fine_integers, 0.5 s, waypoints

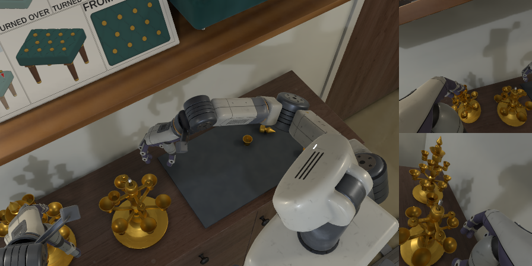R 515 30 276, -10 15 -98, 84 54 0, 45, tips 15 17 125, 23 77 126, 7 77 126, -10 40 66, -21 39 59. L 400 361 521, 0 -34 -94, -100 0 0, 96, tips 15 12 123, 21 -106 124, 4 -106 125, -13 -107 122, -28 -104 102. Base. Camera -28 391 1351, 41 -39 -83, -68 -73 1
51481,2965,27562,-14286,-26188,-1232,4521,1533,1687,12476,2335,7679,12573,673,7736,12552,-1003,4018,6581,-2104,3865,5938,40022,36067,52132,20355,-20268,3631,9600,1509,1202,12308,2107,-10566,12423,400,-10620,12530,-1251,-10690,12154,-2811,-10438,10221,0,0,0

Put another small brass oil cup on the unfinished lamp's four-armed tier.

50325,-14404,19095,-13392,-26342,-1290,4521,1534,1655,12478,2331,7673,12575,670,7680,12557,-1006,4024,6601,-2072,3867,5937,40022,36112,52095,20360,-20272,3616,9600,1509,1202,12308,2107,-10566,12423,400,-10619,12530,-1251,-10691,12154,-2811,-10437,10222,0,7,1
